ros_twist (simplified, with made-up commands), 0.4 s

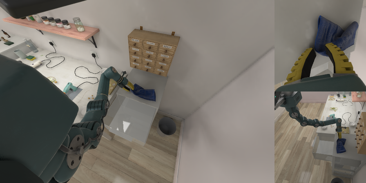R -75 498 907, 55 19 -82, 77 26 58, 29. Base. Head 113 54. Camera 171 67 1565, -23 53 -81, 92 40 0

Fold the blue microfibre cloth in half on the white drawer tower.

twist: {linear: {x: -0.015, y: -0.004, z: 0.025}, angular: {x: -0.01, y: 0.02, z: 0.00}}
gripper: {position: 0.036}
cmd_vel: {linear: {x: 0.000, y: 0.000}, angular: {z: 0.000}}
head: {pan: 0.00, tilt: 0.00}
